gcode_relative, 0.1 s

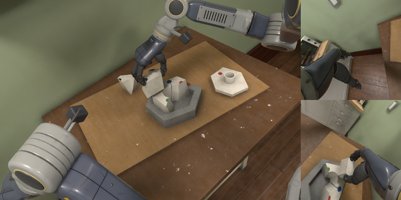R 479 -294 164, 1 -1 -100, 74 67 0, 55, tips 15 11 124, 24 81 125, 6 81 126, -10 42 56, -22 41 51. L 523 173 265, 0 0 -100, -100 0 0, 96, tips 15 12 123, 21 -106 124, 4 -106 125, -13 -107 122, -28 -104 102. Base. Camera 184 305 755, 32 -61 -72, -93 -33 -14

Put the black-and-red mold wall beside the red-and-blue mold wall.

T1 G91 G1 X-19.3 Y-9.0 Z0.4 A0.2 B-0.1 C7.0 S39.6
